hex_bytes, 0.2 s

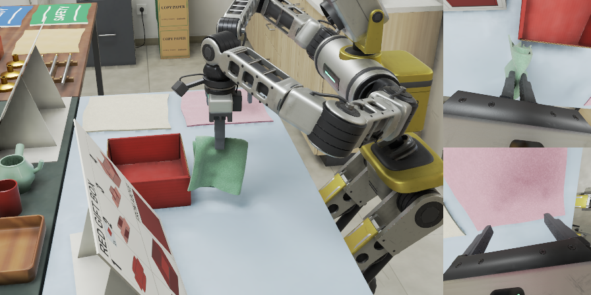R 19 673 1534, 0 100 0, 99 0 15, 108. L -7 582 1104, -1 100 0, -4 -1 100, 12. Base. Camera 739, 0 48 88, 100 1 0

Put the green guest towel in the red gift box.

80080080080080080004B89C85C7458058337B8F06800800800
